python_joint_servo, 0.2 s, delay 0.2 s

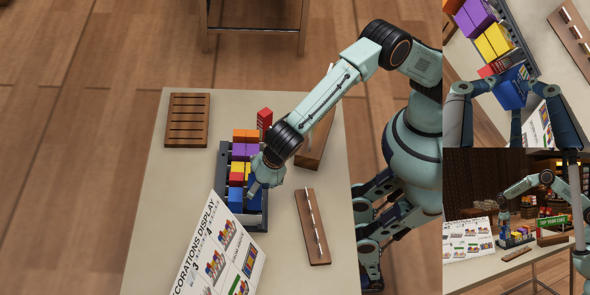R joints -42 36 74 -24 64 -68, 488 345 171, 21 -19 -96, -47 84 -27, 42, tips 0 -37 146, 12 7 145, -32 18 146. Torso joints 281. Base. Camera 494 1274 1389, 7 -65 -75, -100 -8 -2
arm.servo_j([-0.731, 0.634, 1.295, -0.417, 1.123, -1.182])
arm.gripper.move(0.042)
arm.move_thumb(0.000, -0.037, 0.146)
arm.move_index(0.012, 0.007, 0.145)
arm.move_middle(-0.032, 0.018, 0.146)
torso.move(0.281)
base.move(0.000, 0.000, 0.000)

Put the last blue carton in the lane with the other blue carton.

arm.servo_j([-0.715, 0.626, 1.344, -0.414, 1.038, -1.195])
arm.gripper.move(0.028)
arm.move_thumb(0.000, -0.028, 0.143)
arm.move_index(0.006, 0.004, 0.142)
arm.move_middle(-0.021, 0.008, 0.142)
